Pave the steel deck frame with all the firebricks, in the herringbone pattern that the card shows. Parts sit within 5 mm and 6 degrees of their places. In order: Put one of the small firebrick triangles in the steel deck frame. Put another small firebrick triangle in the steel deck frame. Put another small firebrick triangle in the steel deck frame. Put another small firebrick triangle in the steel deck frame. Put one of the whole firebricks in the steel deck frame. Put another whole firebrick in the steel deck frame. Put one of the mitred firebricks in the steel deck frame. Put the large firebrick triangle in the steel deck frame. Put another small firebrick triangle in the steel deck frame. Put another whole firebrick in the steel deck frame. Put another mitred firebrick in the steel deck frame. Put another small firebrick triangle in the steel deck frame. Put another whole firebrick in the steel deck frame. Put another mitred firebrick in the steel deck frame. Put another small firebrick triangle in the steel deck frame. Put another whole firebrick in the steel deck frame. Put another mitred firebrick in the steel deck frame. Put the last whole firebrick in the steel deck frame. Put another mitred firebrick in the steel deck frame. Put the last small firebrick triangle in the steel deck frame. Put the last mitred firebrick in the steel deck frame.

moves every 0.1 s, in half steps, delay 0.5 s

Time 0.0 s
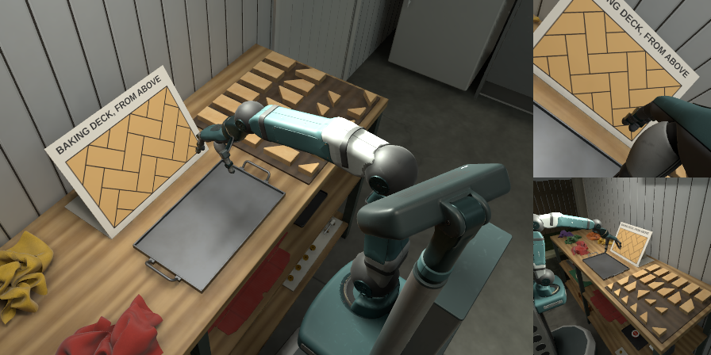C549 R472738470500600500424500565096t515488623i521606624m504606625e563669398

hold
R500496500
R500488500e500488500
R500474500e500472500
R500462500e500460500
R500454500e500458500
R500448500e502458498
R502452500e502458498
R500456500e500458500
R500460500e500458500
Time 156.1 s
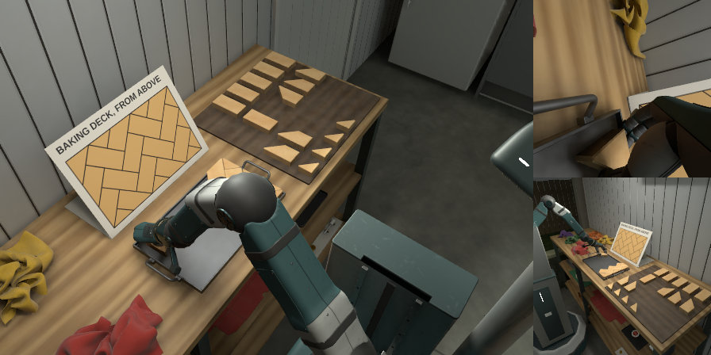C549 R433773428509589545402499521040t515517624i521576625m505570626e495653366

R502498500504502504500
R502494498507502511500
R502492502511502513500
R499492508511502513500
R493496511507502511500
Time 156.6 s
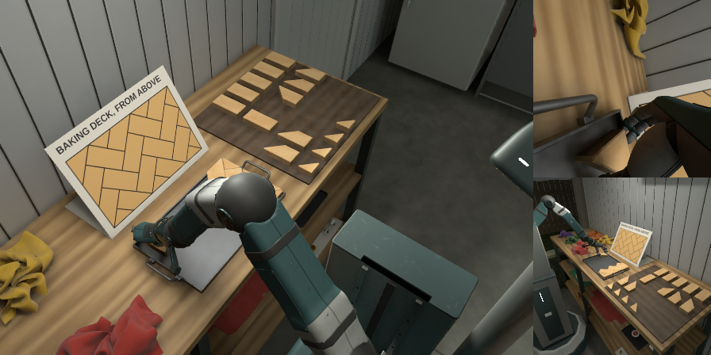C549 R434773428509589545402499521056t515511624i521582625m504581625e495653366

R485498507504500504500
R478500500502498500500
R476500496500496500500
R476500494500496500500
R478500494
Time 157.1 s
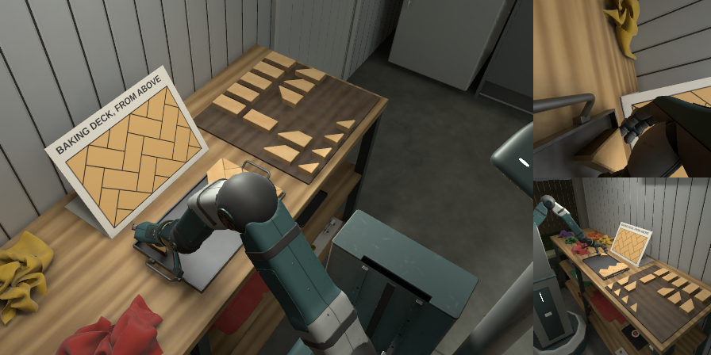C549 R433771429502586551403489522053t515513624i521581625m504581626e495653366

R480500494500498500500
R486500495500498500500
R490500495t500501500
hold
R500492500
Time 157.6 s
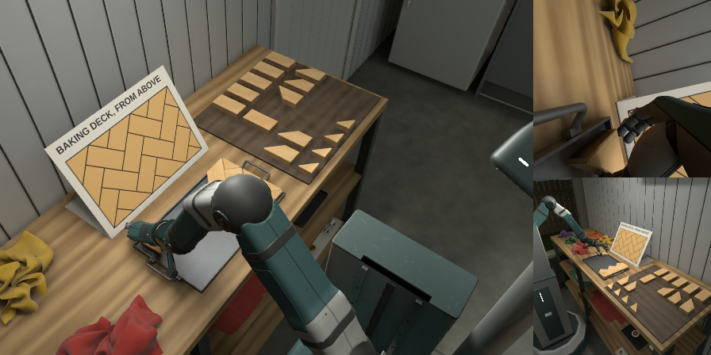C549 R428771429499586552403487520054t515512624i521581625m504581626e493654367

R504478502
R505466508
R508460519500504500500
R509464531500506500500
R509472539500506500500
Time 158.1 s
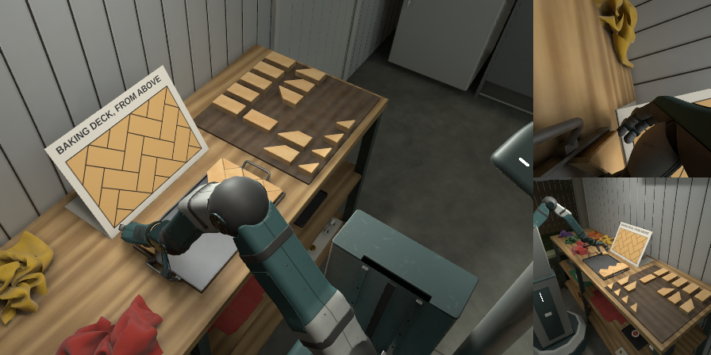C549 R425771428498586552403487519054t515512624i521581625m504581626e492655366

R507484533500506500500
hold
hold
R502500500
hold
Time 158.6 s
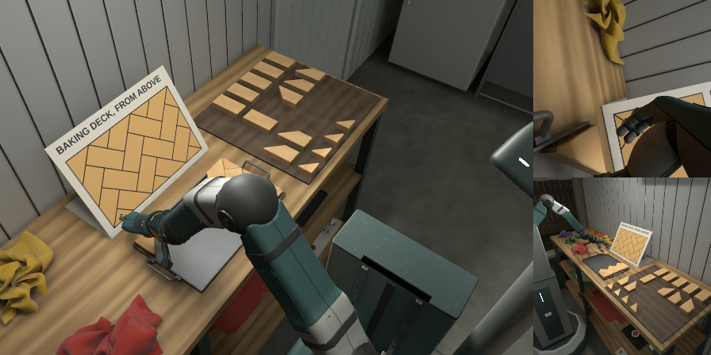C549 R427763432500586552403487521053t515513624i521581625m504581626e496651365

hold
B500500499
B496500492
B487500478
B478501463
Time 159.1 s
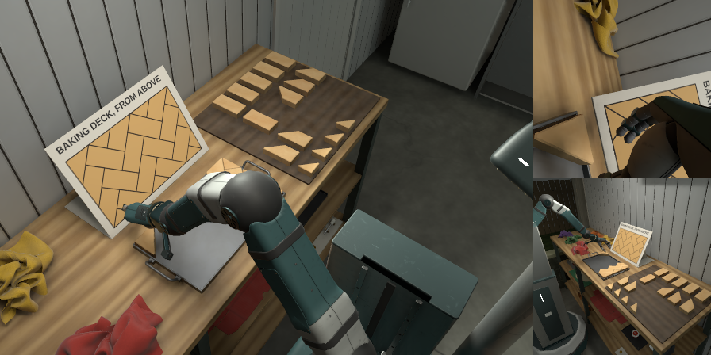C549 R428761436501586552404487524053t515513624i521581625m504581626e497651365

R504500504 B470501450
R502500502 B463502440
B459502432
B456503427
B456503427
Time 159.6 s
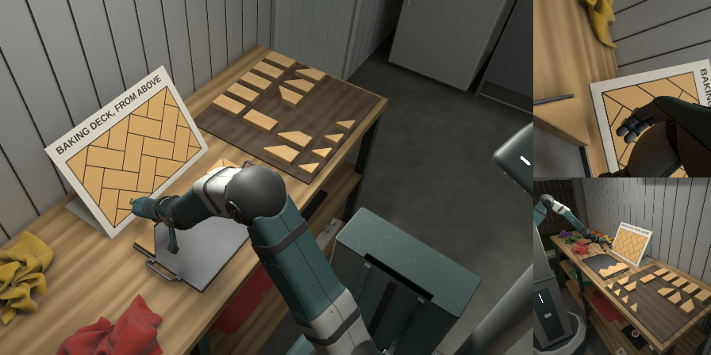C549 R434761443503585552405487528053t515513624i521581625m504581626e499651369

B458503430
B462502438
B468502448
B476501460
B484501475
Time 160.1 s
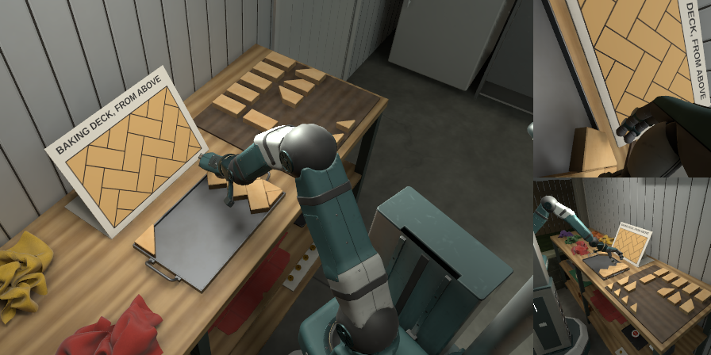C549 R478761483516586549414487550053t515513624i521581625m504581626e522651393

R496500498 B493501489
B499500489
B501500475
B501500457
R504500502 B500500444
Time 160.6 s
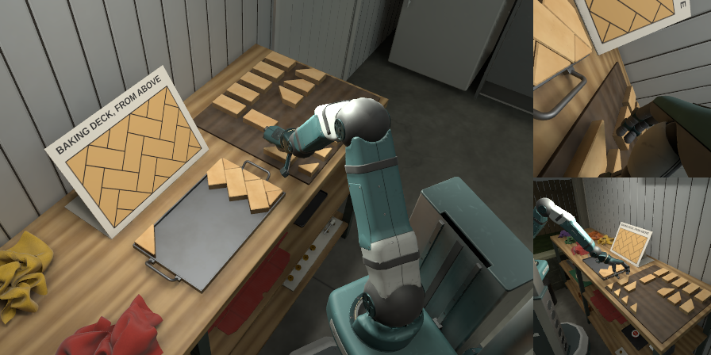C549 R521761506525586545426487566053t515513624i521581625m504581626e548651411

R502498500 B500500436
B500500434
B500501438
R500500500 B500501447
B500501461
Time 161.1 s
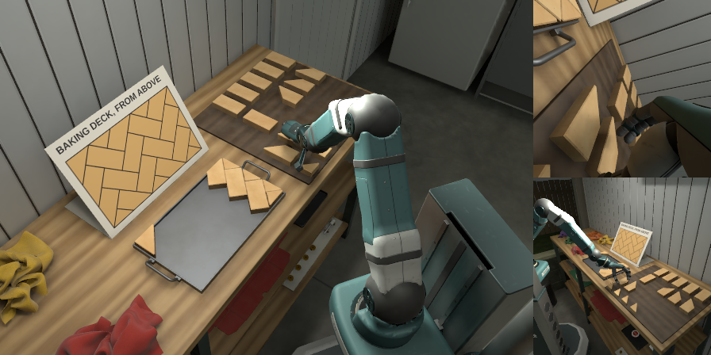C549 R535761512529586543433487573053t515513624i521581625m504581626e553651414

B500501478
R498500500
R498500500
R498500500
hold
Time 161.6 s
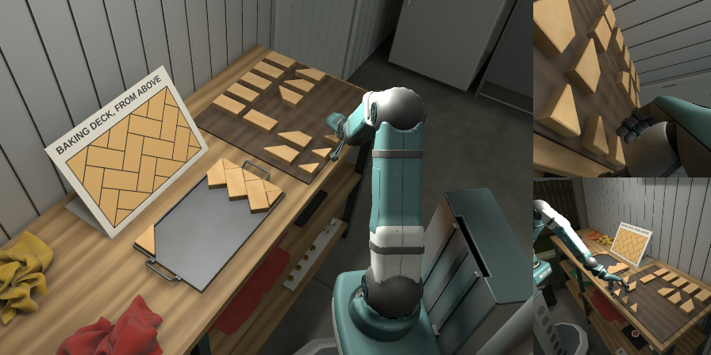C549 R570761518538586535450487586053t515513624i521581625m504581626e566651419

hold
hold
R503498506500504506500t500502500i500499500m500499500 B500500500
R507496513497510512500t500507499i500495499m500497499
R512496521495518518500t500502500i500498500m500499500
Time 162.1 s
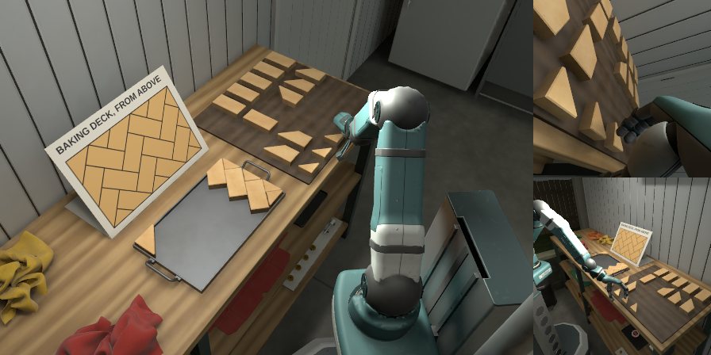C549 R573761518539586534452487587053t515513624i521581625m504581626e568651420

R516494529494524526500t500508499i500495499m500497499
R519492536494528530500t500501500i500499500m500499500
R521492538493532532500t501507500i500495500m500497500
R521492538493532532500t500497501i500501501
R521492540493534532500
R523492540493534532500
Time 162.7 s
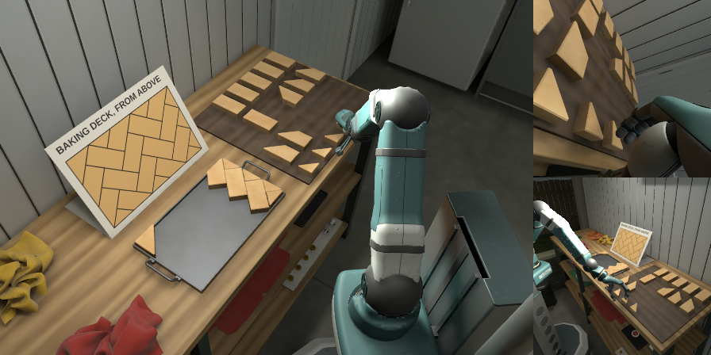C549 R574761521534589530460485590046t515517624i521578625m504580625e569652421

R523492538495534532500t500498500
R521492534496532528500
R518494530496528526500
R514496525496522520500
R511498517499516512500
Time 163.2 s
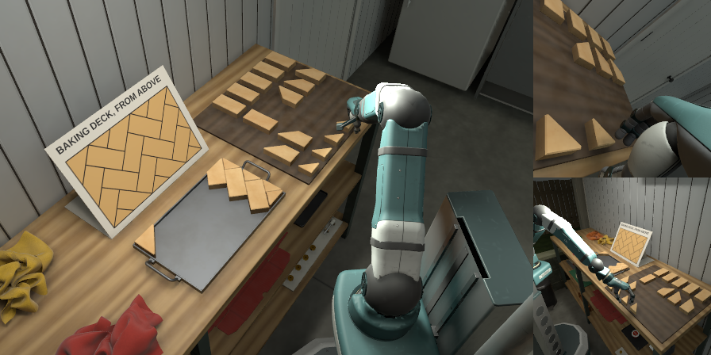C549 R579759530513598517492484598042t515519625i521576625m504577625e572656425

R505498506500508506500
R502500500
hold
hold
R486506503500498500500
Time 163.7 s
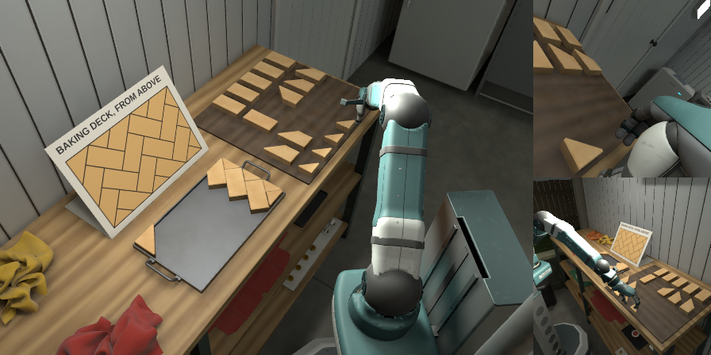C549 R583758539493599511523491597045t515517625i521577626m504577625e575662430

R472514504500494500500
R461524505500492498500
R459530507500492500500
R473534506
R488536503
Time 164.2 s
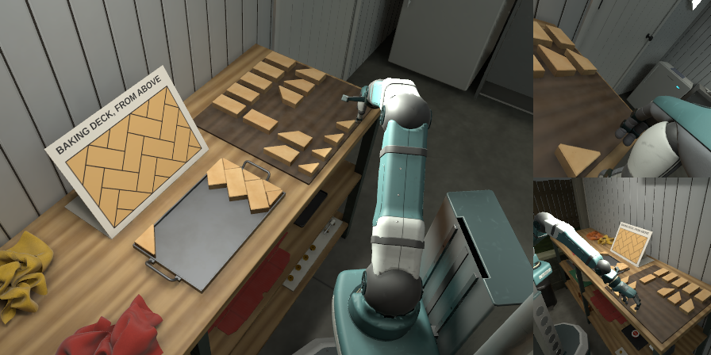C549 R583758540490599511527492596045t515517625i521577626m504577625e575663430

R496536500
R498532498
R500518500
hold
hold
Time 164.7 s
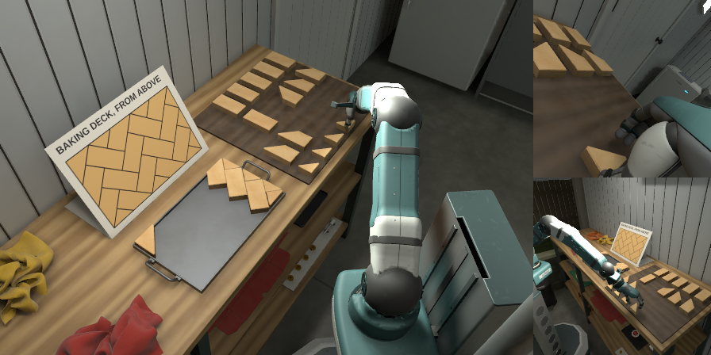C549 R575765542490599510522492597045t515517625i521577626m504577625e572667433

hold
Rt500506500i500494500m500495500
hold
Ri500494500m500495500
Rt500500499i500494500m500495500
Rt500499500i500494500m500498500
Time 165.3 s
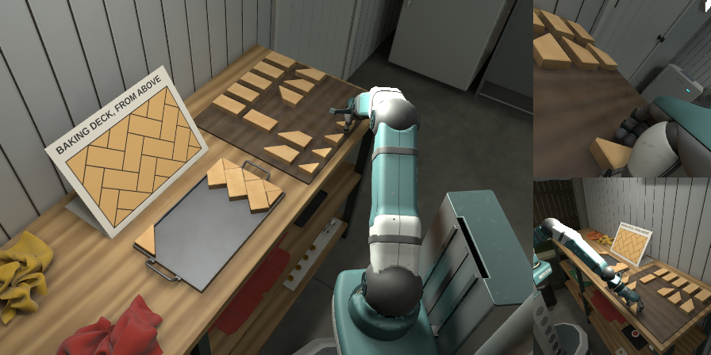C549 R575770541490599510522492597045t515517625i521577626m504577625e572670435

Ri500494500m500501500
Ri500494500
Ri500494500
hold
Rt500506499i500497499m500498500
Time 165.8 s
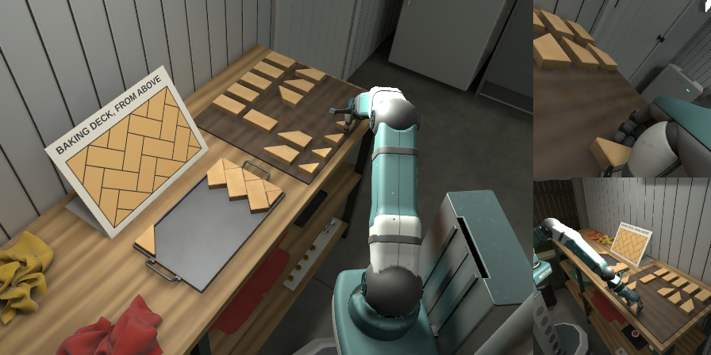C549 R575770541490599511522492597033t515521624i521568626m505570625e572670435

Rt501509498i499497498m500497499
hold
R500496500i500495499m500498500
R500488500t500507499i500494499m500497500
R500476498t500508499i500492498
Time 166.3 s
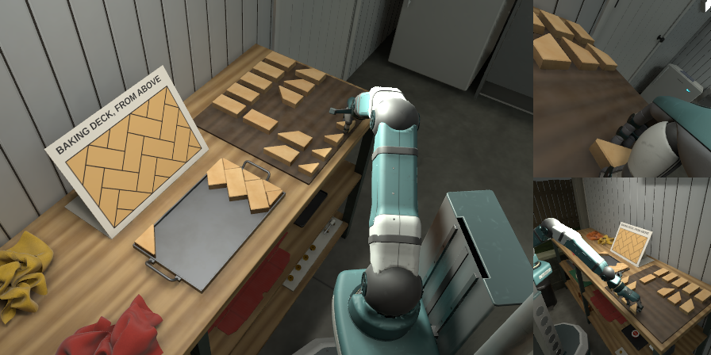C549 R575770541490599511522492597032t515520625i521562626m505572625e572670435

R500462498t500509499m500497499
R500454500t501511498m500497499
R500454500t501513498i499492498m500496499
R500468500t501514497i499491497
R500484500
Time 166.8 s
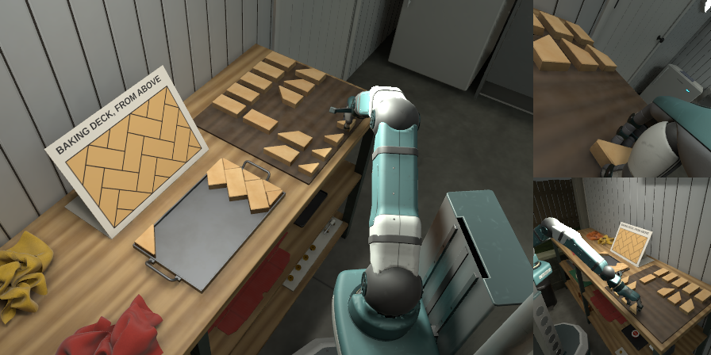C549 R575769541490599511522492597028t515523624i521561626m505570625e572670435

hold
hold
R487500493500498500500
R471500484500496500500
R452498472500492500500
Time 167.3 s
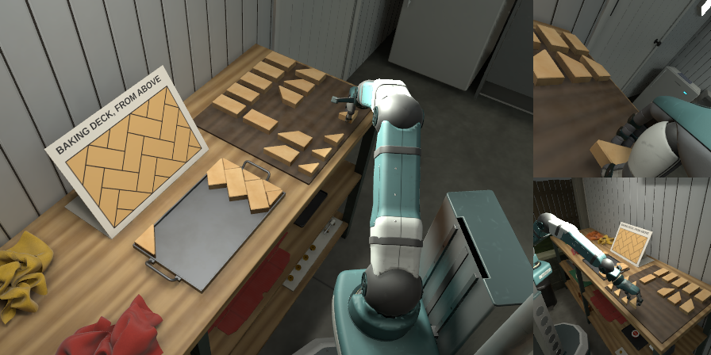C549 R575759541490599511522492597026t515524624i521561626m505569625e572665431

R437500463500490500500
R416500453500486500500
R400500444500484500500
R393500439500482502500
R389500437500482502500
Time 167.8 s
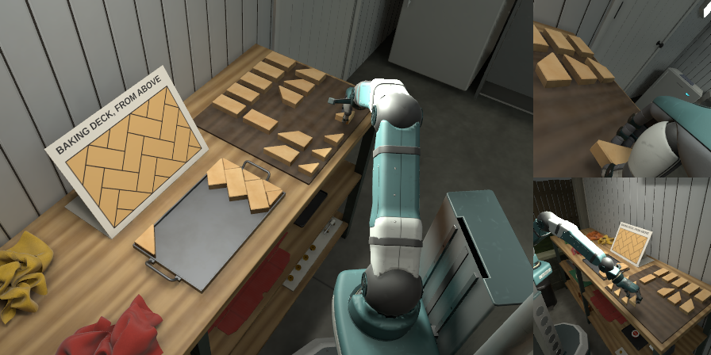C549 R571759539490599510520492598026t515524624i521561625m505569625e571663430

R387500436500480502500
R387502436498478500500
R385502436498478500500
R383500436498478502500
R385500436500478502500
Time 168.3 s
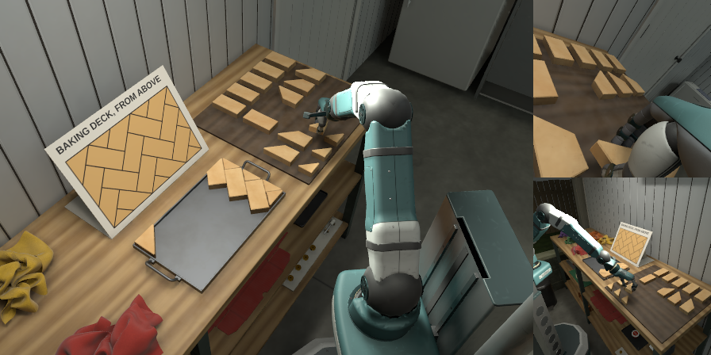C549 R547759525488599509506491599026t515524624i521561625m505569625e562655424

R385500436500478502500
R385502436498478502500
R385502436498476502500
R385500434500476500500
R385500434500476502500
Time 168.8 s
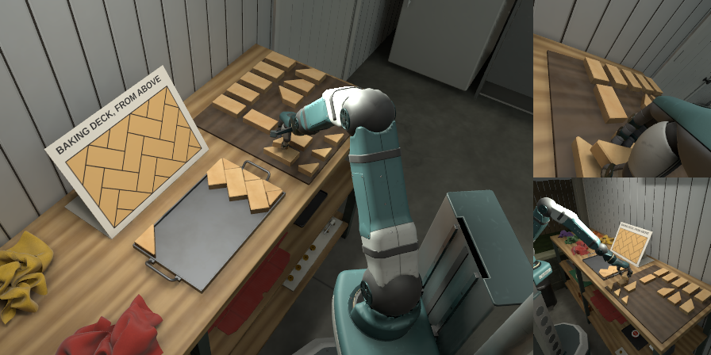C549 R517760509486599506486492599026t515524624i521561625m505569625e551650417

R387500436498478502500
R391500439498478502500
R404500446500482502500
R422500453500484502500
R443500465500488500500t502513497m500495498
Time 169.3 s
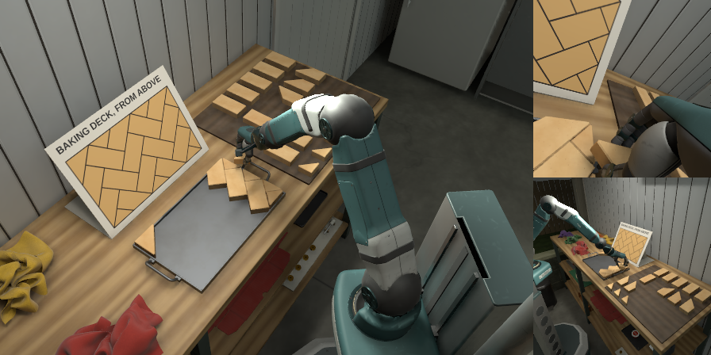C549 R487760492485599503465492593026t515524624i521561625m505569625e540649411

R460500477500492500500
R479500486
hold
hold
hold
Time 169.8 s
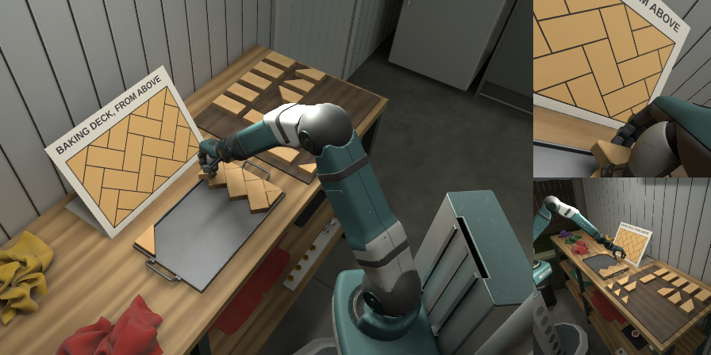C549 R463760479484599500450492586026t515524624i521561625m505569625e530650406

R498512502498500500500
R498526504
R498532502498500500500
R500532500
R500530500
R500526500500500500500
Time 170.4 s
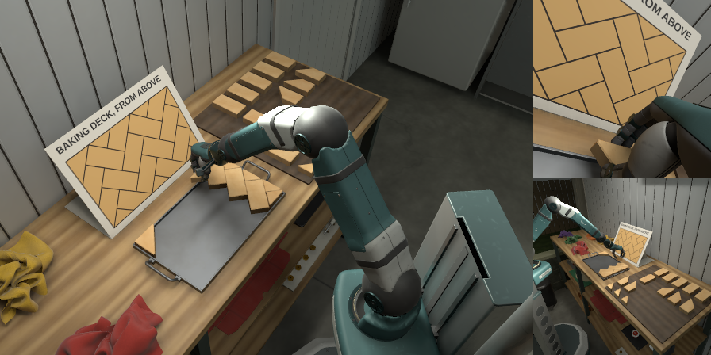C549 R459760476484599500448492585026t515524624i521561625m505569625e528651405

R500522500
R500514500
hold
R502502500
Rt500514497i500492497m500497499
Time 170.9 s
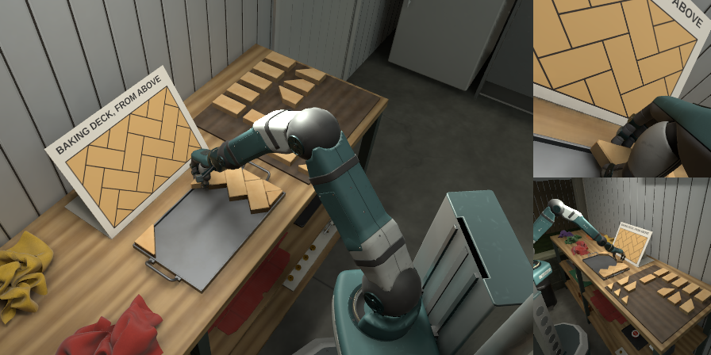C549 R459768477484599499448493585026t515524624i521561625m505569625e525655409

hold
R500502500t500511498i500494498m500498500
Rt500503500i500498500m500499500
Rt500499500i499501500m500501500
Rt501497500i499503500m500503500
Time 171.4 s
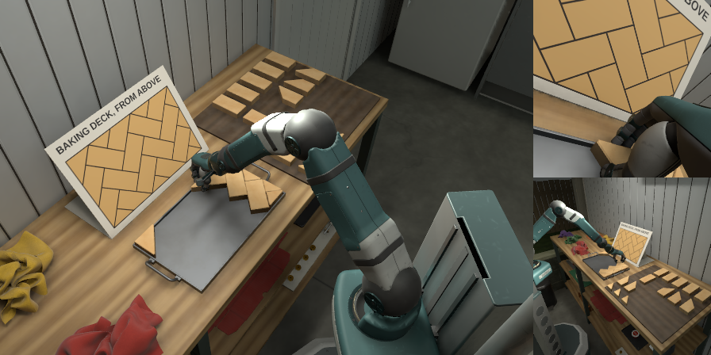C549 R459771477484599499448493585026t515523624i521560625m505568624e524657410

Rt501495500i500505500m500506501
Rt500494500i500514500m500509501
Rt500498500i500511500m499510501
Rt500501500m499504501
R500498500i500502500m500498501
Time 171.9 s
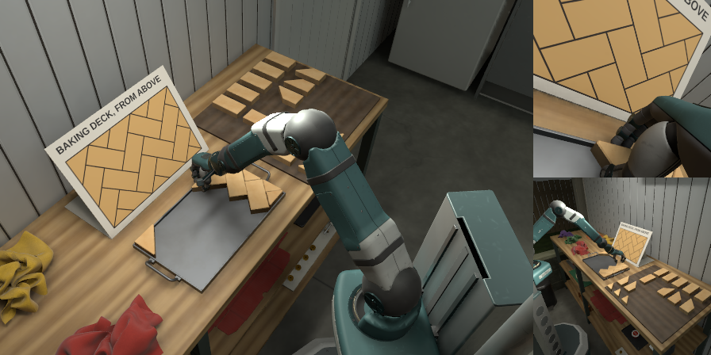C549 R459771477484599499448493585028t515522625i521561626m505568624e524657410

R500486500m500496500
R502472500
R510462505500502500500
R519460512500504500500
R529468518500506500500
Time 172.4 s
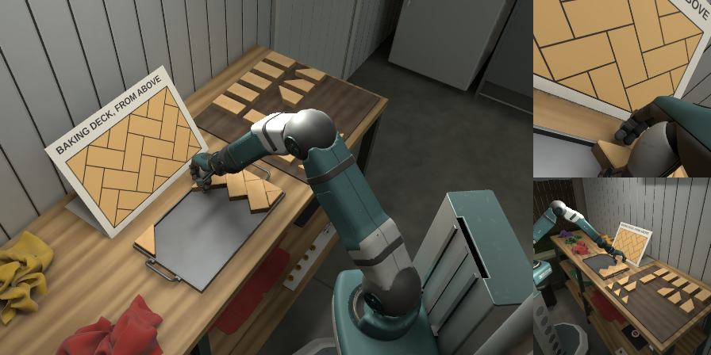C549 R459771477485599498448493585044t515518625i521574625m504578625e524657410

R532476521500508500500
R523488516
R509496507
hold
hold
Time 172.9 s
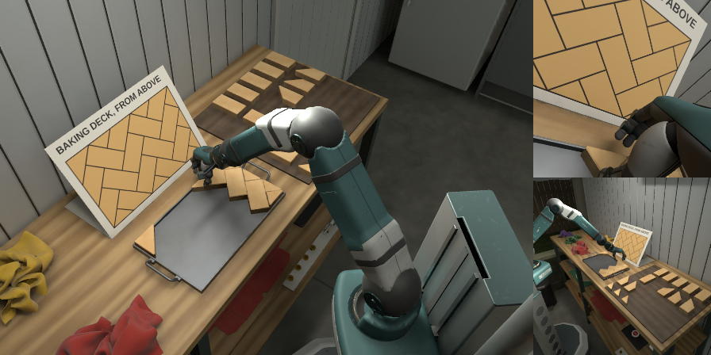C549 R461764478484599499449493586041t515519625i521575625m504575625e527653408

hold
hold
R509500513498504500500t500489500i500512500m500512500
R520498530498508502500t500485500i500516500m500516500
R536496551498514504500m500513500
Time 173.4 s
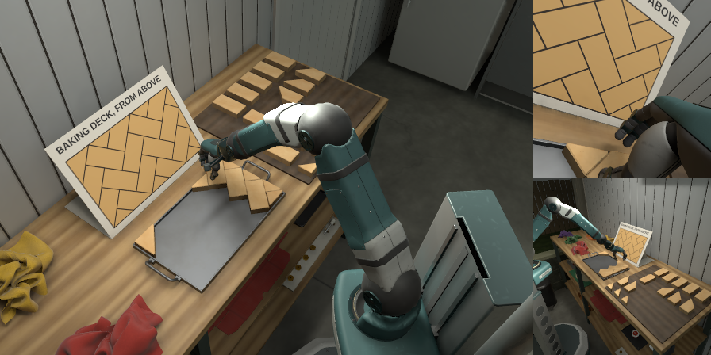C549 R466761481484599499453493588041t515519625i521575625m504575625e530651407

R549496566498520504500
R559498583496524506500
R566498594496528506500
R570496598498528506500
R572496596498526506500
R572496596498526506500
